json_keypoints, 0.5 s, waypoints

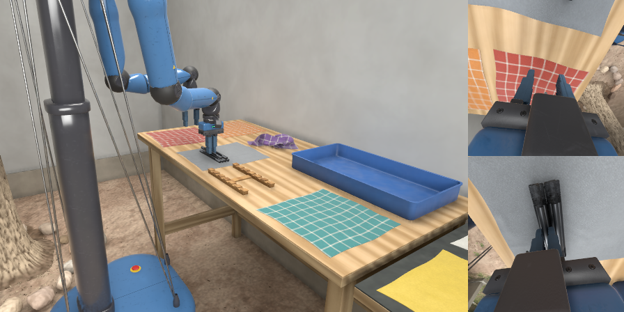R 405 2 32, 0 0 -100, 100 0 0, 11. L 420 221 101, -1 0 -100, -100 0 1, 45. Base. Camera -265 -1200 478, 52 79 -32, 84 -54 1
{"right": {"points": [405.5, 2.7, 151.9, 389.4, 2.1, 32.0, 420.7, 2.2, 31.9]}, "left": {"points": [420.4, 220.4, 220.5, 387.3, 220.8, 100.7, 452.3, 221.0, 100.3]}, "base": [0.0, 0.0, 0.000]}

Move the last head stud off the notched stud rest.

{"right": {"points": [405.0, 2.2, 147.2, 394.4, 1.7, 27.3, 414.7, 1.8, 27.2]}, "left": {"points": [420.3, 220.3, 220.6, 387.2, 220.7, 100.8, 452.2, 221.0, 100.4]}, "base": [0.1, 0.1, 0.000]}
